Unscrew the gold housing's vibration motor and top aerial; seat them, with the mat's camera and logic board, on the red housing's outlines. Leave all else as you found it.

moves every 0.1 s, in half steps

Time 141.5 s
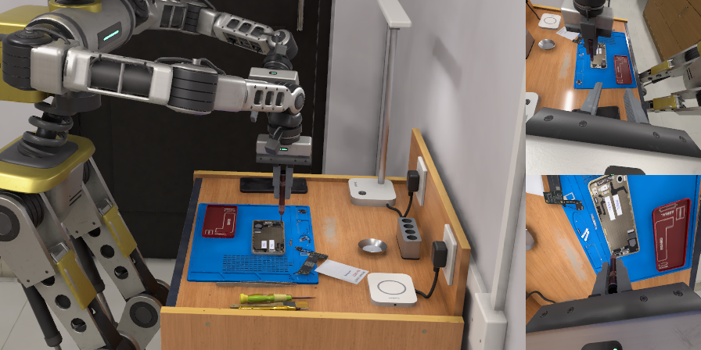C523 R518684672500600500400500508011e474609618 L507658719481560423403500524040e459617803

hold
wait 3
R500502500
R502504499
hold
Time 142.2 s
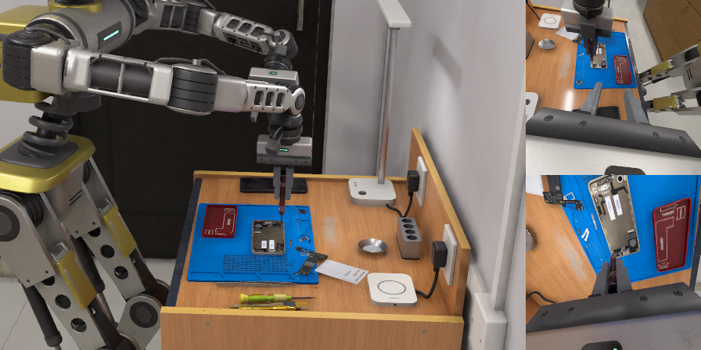C523 R518684672500600500400500508011e474609618 L507658719481560423403500524040e459617803

R500502500
R500504500
R500506500
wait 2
R500504500500454500500
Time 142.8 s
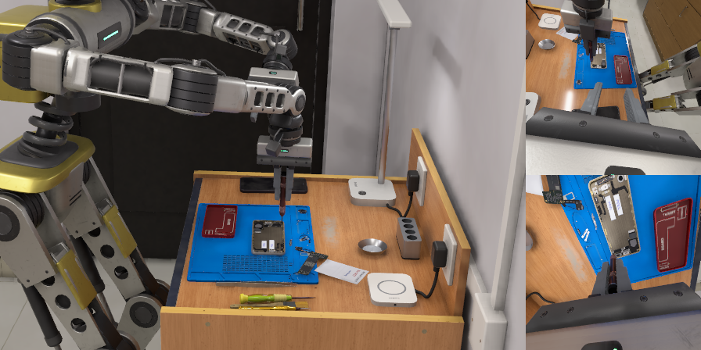C523 R518685672500600500400500508011e474609618 L507658719481560423403500524040e459617803

R500504500500408500500
R500504500500390500500
R500504500500388500500
R500504500500386500500
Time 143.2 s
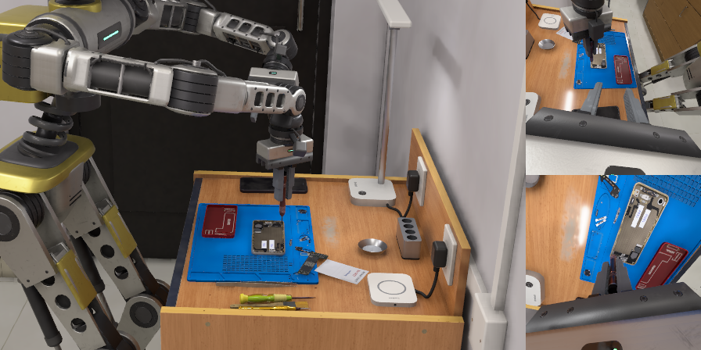C523 R518685672500600500415500448011e474610618 L507658719481560423403500524040e459617803

R500504500499386498500
R500504500500386500500
R500504500500386500500
R500504500500386500500
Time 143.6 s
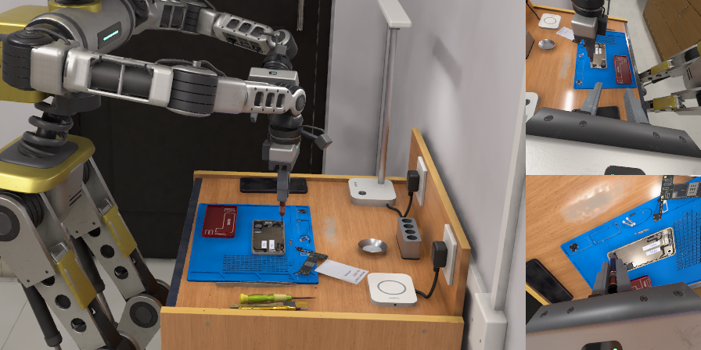C523 R518685672500600500491500400011e474610618 L507658719481560423403500524040e459617803

R500504500500386500500
R500504500500388500500
R500504500500388500500
R500504500500386500500
